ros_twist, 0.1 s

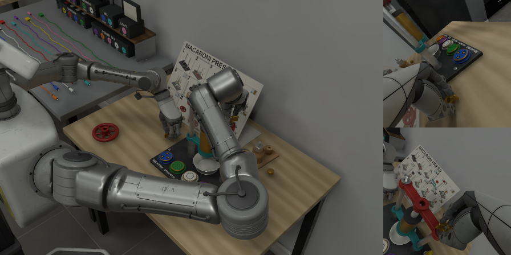R 602 -253 1066, 2 0 -100, 92 38 2, 15, tips 16 32 134, 27 63 136, 7 65 135, -11 47 60. L 615 55 776, 0 0 -100, 7 100 0, 13, tips 16 -34 134, 26 -62 135, 7 -64 135, -11 -45 62. Base. Camera -134 -847 1869, 52 53 -67, 73 -68 2

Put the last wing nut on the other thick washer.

right_twist: {linear: {x: 0.000, y: 0.000, z: 0.000}, angular: {x: 0.00, y: 0.00, z: 0.00}}
right_gripper: {position: 0.018}
right_thumb: {thumb_x: -0.007, thumb_y: -0.025, thumb_z: 0.000}
right_index: {index_x: 0.004, index_y: 0.025, index_z: 0.000}
right_middle: {middle_x: 0.000, middle_y: 0.026, middle_z: 0.000}
right_ring: {ring_x: 0.000, ring_y: 0.000, ring_z: 0.000}
left_twist: {linear: {x: 0.000, y: 0.000, z: 0.000}, angular: {x: 0.00, y: 0.00, z: 0.00}}
left_gripper: {position: 0.000}
left_thumb: {thumb_x: 0.000, thumb_y: 0.000, thumb_z: 0.000}
left_index: {index_x: 0.000, index_y: 0.000, index_z: 0.000}
left_middle: {middle_x: 0.000, middle_y: 0.000, middle_z: 0.000}
left_ring: {ring_x: 0.000, ring_y: -0.008, ring_z: -0.010}
cmd_vel: {linear: {x: 0.000, y: 0.000}, angular: {z: 0.00}}
